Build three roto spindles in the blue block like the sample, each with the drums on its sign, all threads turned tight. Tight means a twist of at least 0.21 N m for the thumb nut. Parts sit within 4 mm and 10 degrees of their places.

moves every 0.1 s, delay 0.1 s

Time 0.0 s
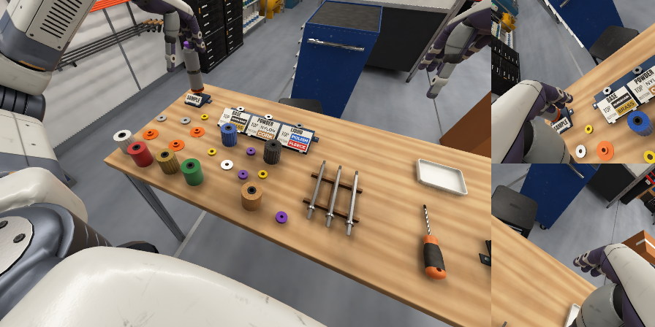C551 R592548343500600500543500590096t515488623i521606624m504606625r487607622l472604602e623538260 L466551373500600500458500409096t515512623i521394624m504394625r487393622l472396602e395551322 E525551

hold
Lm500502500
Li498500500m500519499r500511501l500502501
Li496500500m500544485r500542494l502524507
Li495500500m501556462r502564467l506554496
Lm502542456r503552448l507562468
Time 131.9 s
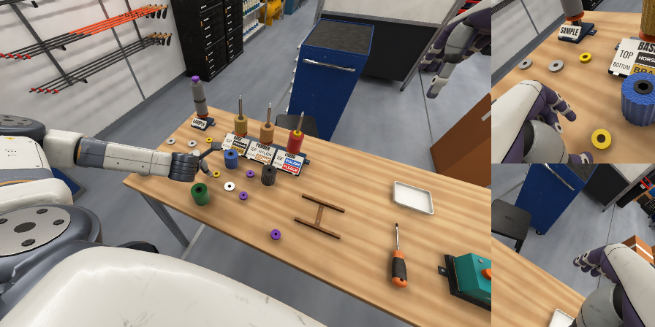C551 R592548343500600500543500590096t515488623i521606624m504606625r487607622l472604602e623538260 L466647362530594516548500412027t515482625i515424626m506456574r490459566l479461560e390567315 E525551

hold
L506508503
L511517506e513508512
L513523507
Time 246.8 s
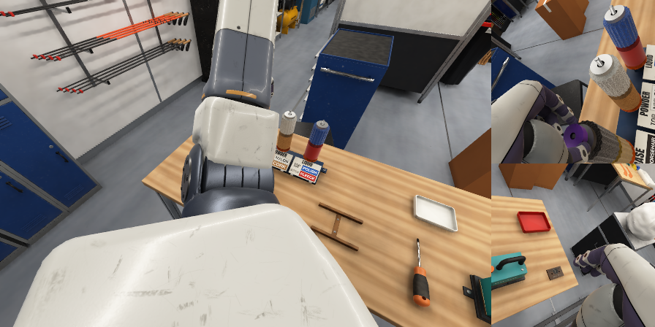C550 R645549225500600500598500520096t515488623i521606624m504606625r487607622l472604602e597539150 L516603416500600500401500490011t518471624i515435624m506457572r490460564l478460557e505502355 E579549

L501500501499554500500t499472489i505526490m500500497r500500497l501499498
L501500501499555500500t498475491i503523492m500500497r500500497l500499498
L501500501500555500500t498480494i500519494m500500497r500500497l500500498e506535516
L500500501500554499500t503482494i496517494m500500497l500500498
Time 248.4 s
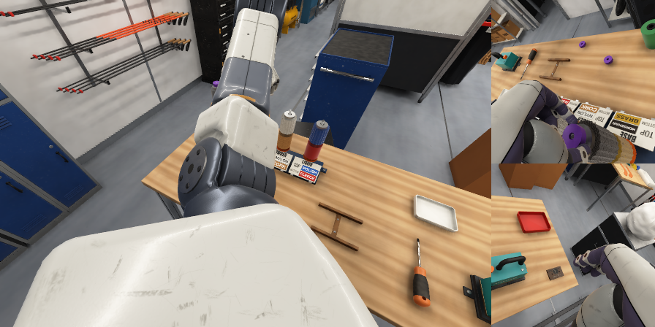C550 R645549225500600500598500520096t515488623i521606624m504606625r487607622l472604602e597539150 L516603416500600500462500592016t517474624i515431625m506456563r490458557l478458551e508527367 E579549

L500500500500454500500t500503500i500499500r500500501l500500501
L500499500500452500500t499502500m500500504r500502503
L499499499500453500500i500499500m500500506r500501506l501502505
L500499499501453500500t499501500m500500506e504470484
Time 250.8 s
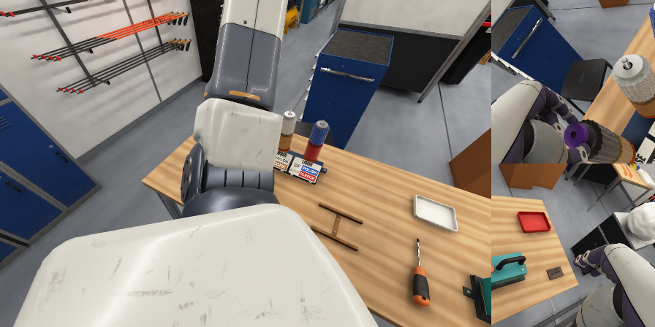C550 R645549225500600500598500520096t515488623i521606624m504606625r487607622l472604602e597539150 L516603416499600500412499453012t516472624i516433625m506456572r490460564l479461558e508498351 E579549

L500500500500554499500t502468487i505530487m500500497r500500497l501499497
L500500500500555500500t501470488i505529488m500500497e492533522
L500500500500555500500t501474491i505526491m500500497r500500497
L501500500499554500500t500478493i503522493m500500497r500499497l500500498
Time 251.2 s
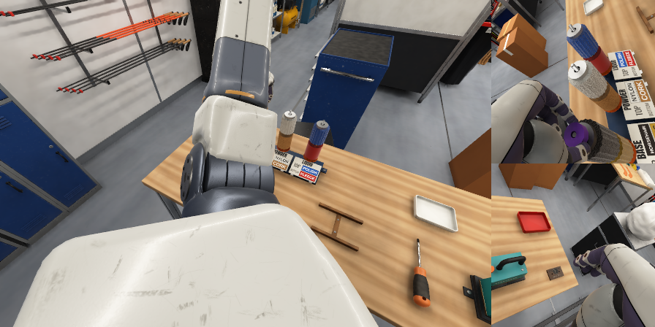C550 R646549225500600500598500520096t515488623i521606624m504606625r487607622l472604602e597539150 L516603416500600500404499529012t517472624i518434625m507456568r490460561l479460555e503509360 E579549

L501500500499554500500t501480493i499520493m500500497l500500498
L500500500500554500500t501482495i499518494m500500497r500499497l500500498e511532512
L501500500500551500500t501486496i501514496m500500497l500499498
L502500500499545500500t500488497i501512497m500499498r500499498
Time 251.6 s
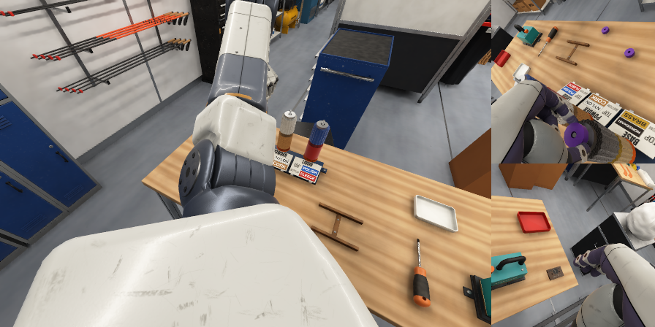C550 R645549225500600500598500520096t515488623i521606624m504606625r487607622l472604602e597539150 L516603416500600500454500589013t516472624i516434625m507456564r490459558l479460552e505523366 E579549

L502500500499528500500t500489497i501510497
Lt499489497r500498499l500499499
Li502511497
Lt498485496i502515496l500499500
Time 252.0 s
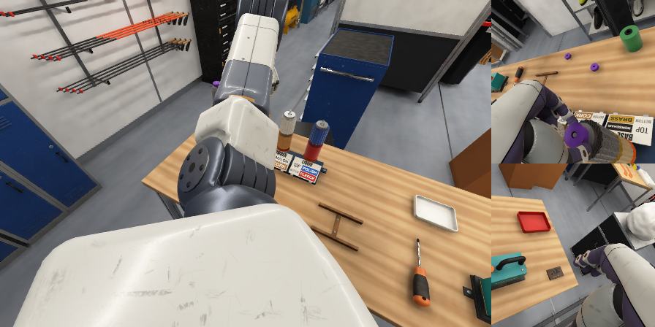C550 R645549225500600500598500520096t515488623i521606624m504606625r487607622l472604602e597539150 L516603416500600499486501599014t517473624i515433625m507455563r490458556l478459551e509529367 E579549

L501500500500499500500t499487497i502513497
L501500499500495500500t500496499i501504499
L501500499501489500500t500501500i500499500r500501500l500501500
L500500500501477500500t501503500i500497500
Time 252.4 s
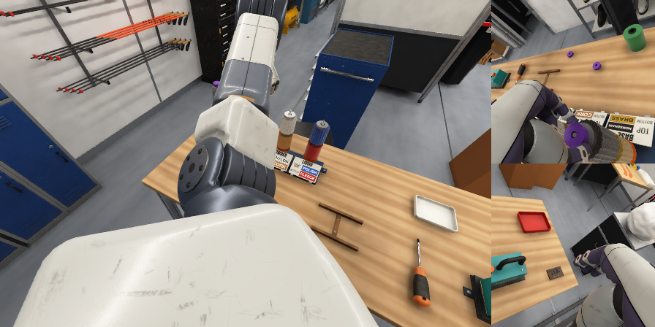C550 R645549225500600500598500520096t515488623i521606624m504606625r487607622l472604602e597539150 L516603416500600499481500598014t517473624i516433625m507455563r490457556l478458551e509529367 E579549

L500500500500465500500t500504500i499496500
L499500500500457500500i500497500
L499500500500454500500e492474491
L500500500500453500500t500501500i500501500m500500501
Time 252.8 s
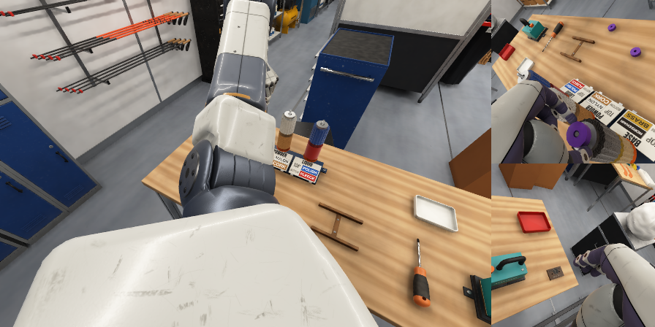C550 R645549225500600500598500520096t515488623i521606624m504606625r487607622l472604602e597539150 L516603416500600500434500575020t517477624i515428625m507455563r490458556l478459551e504523366 E579549

L501499500500453500500t499501500i499500500m500501505r500501504l501502502
L501499500501452500500i500499500m500500506l501501505
L500500500501452500500t498501500i500499500m500500506r500501507
L499500500500453500500m500500506l500500503e509472481
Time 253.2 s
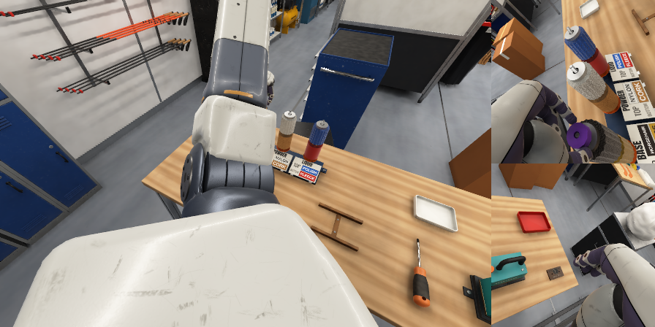C550 R645549225500600500598500520096t515488623i521606624m504606625r487607622l472604602e597539150 L516603416500600500401500515021t516478624i515428625m507456568r491459560l479460554e502510360 E579549

L499500500500453500500m500501504r500500504l500500502
L500500500501453501500m500500502l500500502
L501500500501453501500m500500502r499500502e514478479
L501500500500455500500l500500502
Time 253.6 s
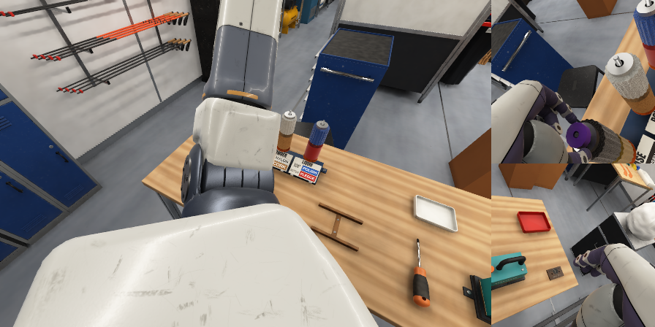C550 R645549225500600500598500520096t515488623i521606624m504606625r487607622l472604602e597539150 L516603416500600500415500447021t515478624i515428625m507456572r491460564l478460557e506499352 E579549

L500500499500462500500
L499500500500477500500r500500501
L500500501500492501500l501500501
hold
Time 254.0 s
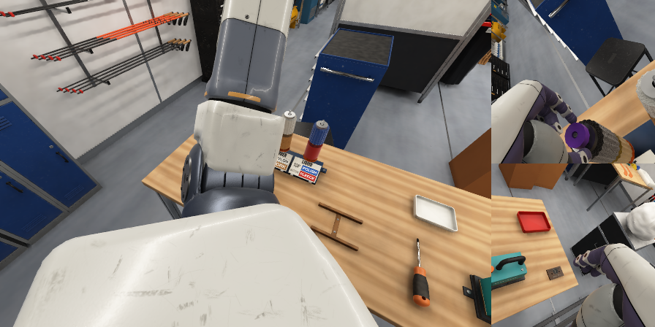C550 R645549225500600500598500520096t515488623i521606624m504606625r487607622l472604602e597539150 L516603416500600499447500415021t515478624i515428625m507456574r490460566l478460559e510493346 E579549

hold
L500500500
Ll500501500
L500500499501501500500t500495500i500504500
L500500500501503500500
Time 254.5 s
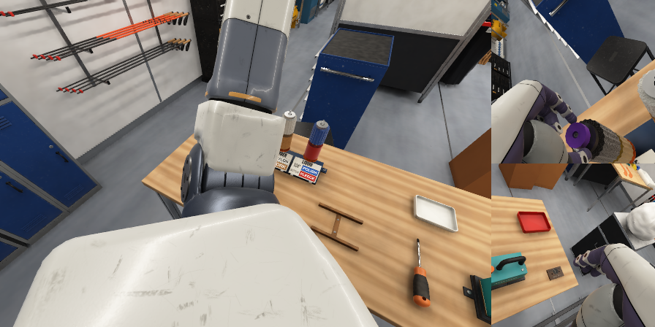C550 R645549225500600500598500520096t515488623i521606624m504606625r487607622l472604602e597539150 L516603416499600499447499415021t515478624i515428625m507456574r490460566l479461559e511493346 E579549

L500500500500507500500i500504500e500503502
L500500501499512500500t500498500i501503500
L500500501500522500500t501485496i502516496m500500498r500500498l500499499
L500500500500534499500t502471490i504528490m500500497r500500497l501500497
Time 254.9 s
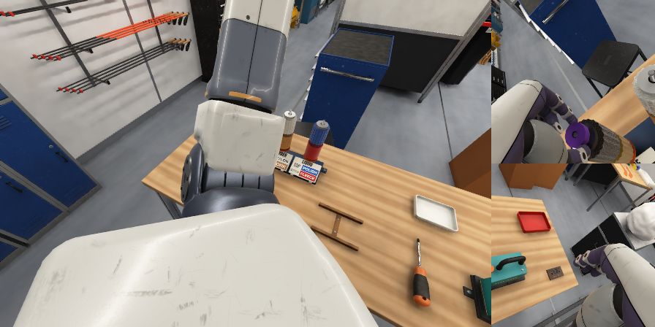C550 R645549225500600500598500520096t515488623i521606624m504606625r487607622l472604602e597539150 L516603416499600500441500419016t516474624i515431625m507456574r490460566l479461559e511494347 E579549

L500500500500545499500t503467486i505531486m500500497e487518519
L500500500500551500500t502471489i505528489m500500497r500500497l501499497
L500500500500554500500t502473490i505526490m500500497r500500497l501499497
L501500500499555500500t501476492i504523492m500500497
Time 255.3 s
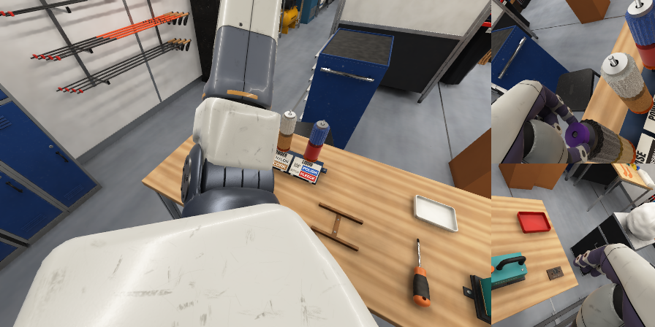C550 R645549225500600500598500520096t515488623i521606624m504606625r487607622l472604602e597539150 L516603416500600500408500461012t516472624i515434625m507456571r490460563l479461557e505501354 E579549

L501500500499554500500t501480494i502519494m500500497r500500497l500500498
L500500500500555500500t501484495i500516495m500500497l500500498e500535519
L501500500500554500500t501487496i501513496m500500497r500499497l500500498
L501500500499555500500t500489497i501511497m500500497l500499498
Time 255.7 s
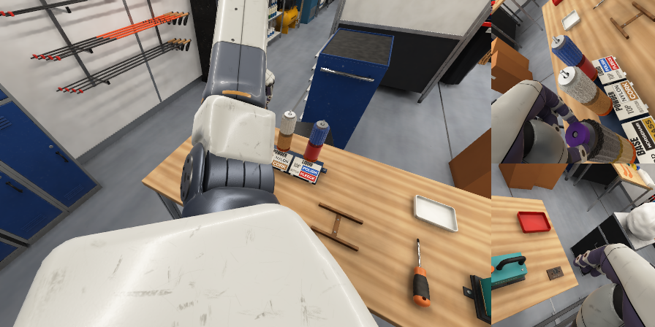C550 R646549225500600500598500520096t515488623i521606624m504606625r487607622l472604602e597539150 L516603416500600500412499548013t516472624i516433625m507456567r490460560l479460553e502515362 E579549

L501500500499553500500t499490498i501509498r500499498e517532510
L501500500500549500500t500486497i502513497m500499498r500499498e527524505
L502500499500536500500t500483495i503516495l500499499
L502500499499518500500t500485496r499499499
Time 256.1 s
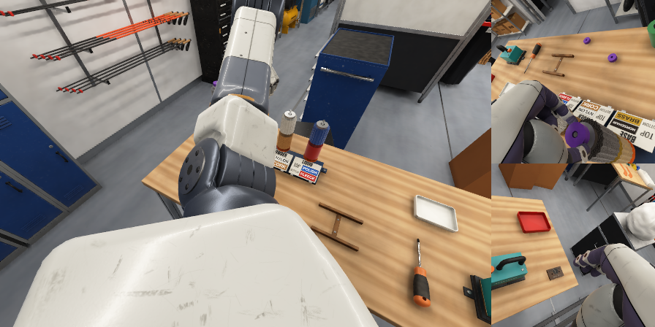C550 R645549225500600500598500520096t515488623i521606624m504606625r487607622l472604602e597539150 L516603416500600500471500596013t516473624i515433625m507456564r490459557l479459551e509527367 E579549

Lt500486496i502514496r499499499
Lt499486496r500498499
Li501514496
Lr500499500
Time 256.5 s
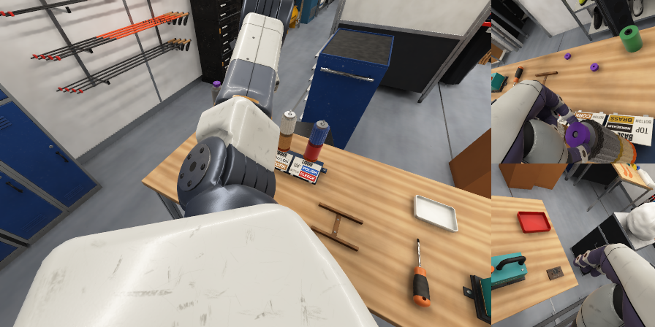C550 R645549225500600500598500520096t515488623i521606624m504606625r487607622l472604602e597539150 L516603416499600499486500599013t517473624i516433625m507455563r490458556l478458551e511529367 E579549

L501500500500498500500t500492498i501508498
L501500500500493500500t501499500i501501500r500501500
L500500500500484500500t501502500i501498500
L500500500500471500500t500504500i500496500
